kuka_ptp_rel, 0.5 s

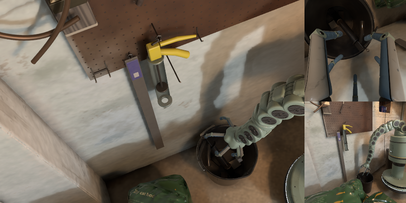R joints -4 37 -1 16 32 -6 1, 541 7 347, 36 -10 -93, 82 -43 37, 160, tips 0 -72 192, 53 -17 191, 47 65 195, -62 86 184, -48 -16 191. Torso joints 22. Camera 414 569 1821, 31 -38 -87, -90 -42 -14

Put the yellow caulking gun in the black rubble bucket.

PTP_REL {A1 0.16, A2 -5.68, A3 -3.93, A4 6.09, A5 2.08, A6 -2.87, A7 6.62}
GRIP(165.5)
SET_middle({middle_x -5.7, middle_y -7.8, middle_z -1.5})
SET_ring({ring_x -8.3, ring_y 11.6, ring_z -5.6})
